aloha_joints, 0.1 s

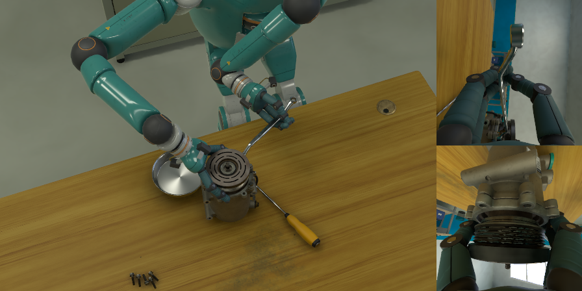R joints 83 87 -53 94 -58 54 39, 597 -261 154, 33 61 -72, -92 39 -9, 108, tips 0 -62 148, 12 63 148, -12 63 149. L joints 146 -6 -118 90 68 -115 -30, 494 -66 175, 87 49 -5, 4 3 100, 0, tips 0 -1 141, 12 -2 144, -12 -1 144. Torso joints 376. Camera 1522 -479 1729, -54 12 -83, 28 96 -4
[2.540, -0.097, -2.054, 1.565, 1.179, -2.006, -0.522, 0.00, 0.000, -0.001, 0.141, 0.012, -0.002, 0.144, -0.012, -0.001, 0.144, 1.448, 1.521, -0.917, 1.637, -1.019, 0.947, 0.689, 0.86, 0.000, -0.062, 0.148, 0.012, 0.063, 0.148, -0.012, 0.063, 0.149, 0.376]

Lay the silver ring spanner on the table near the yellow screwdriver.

[2.560, -0.137, -2.067, 1.507, 1.246, -1.999, -0.526, 0.00, 0.000, -0.021, 0.127, 0.012, 0.015, 0.134, -0.012, 0.016, 0.134, 1.451, 1.515, -0.924, 1.629, -1.027, 0.949, 0.702, 0.74, 0.000, -0.033, 0.149, 0.012, 0.042, 0.151, -0.012, 0.033, 0.152, 0.375]
